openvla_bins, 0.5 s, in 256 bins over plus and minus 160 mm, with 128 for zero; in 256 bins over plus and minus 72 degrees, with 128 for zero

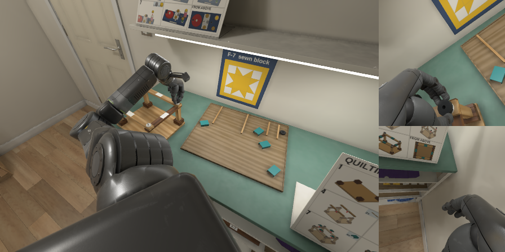R 431 487 103, -24 73 64, 92 -4 39, 96, tips 15 -12 123, 21 106 124, 4 106 125, -13 107 122, -28 104 102. L -59 -127 743, -3 74 67, -42 60 -68, 20, tips 16 -29 124, 24 -64 125, 6 -64 125, -10 -40 63, -21 -39 57. Base. Head 62 46. Camera 618, 0 -70 -72

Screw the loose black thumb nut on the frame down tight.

128 128 128 128 128 128 255 128 128 128 128 128 128 128 128 128 128 128 128 128 128 128 128 127 129 128 203 206 15 128 127 128 127 129 128 128 129 128 128 128 124 128 127 126 128 128 128 128 128
